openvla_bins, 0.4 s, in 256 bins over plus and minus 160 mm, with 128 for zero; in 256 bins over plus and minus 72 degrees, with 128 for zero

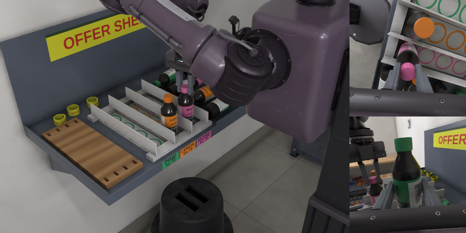R 86 -215 1346, -86 30 -41, -51 -47 72, 48. L 33 -85 1224, 2 83 56, -86 -27 44, 26. Base. Camera 743, -2 -83 -56

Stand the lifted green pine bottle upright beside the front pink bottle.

128 128 128 128 128 128 95 128 128 129 128 128 128 98 128 128 128
